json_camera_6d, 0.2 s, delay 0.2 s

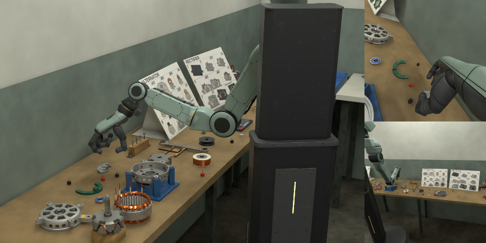R -276 122 2115, 2 97 24, -99 5 -11, 29, tips 22 23 129, 22 90 131, 8 52 90, -13 48 79. Base. Camera 884, 0 -95 -32
{"arm": {"position": [-0.276, 0.122, 2.115], "rotation": [0.122, 0.238, -0.963, -0.992, 0.046, -0.114], "gripper": 0.029, "thumb": [0.022, 0.023, 0.129], "index": [0.022, 0.090, 0.131], "middle": [0.008, 0.052, 0.090], "ring": [-0.013, 0.048, 0.079]}, "base": [0.000, 0.000, 0.000]}

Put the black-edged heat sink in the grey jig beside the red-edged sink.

{"arm": {"position": [-0.276, 0.133, 2.119], "rotation": [0.122, 0.239, -0.963, -0.992, 0.046, -0.114], "gripper": 0.029, "thumb": [0.022, 0.024, 0.129], "index": [0.022, 0.090, 0.130], "middle": [0.008, 0.052, 0.089], "ring": [-0.013, 0.048, 0.080]}, "base": [0.000, 0.000, 0.000]}
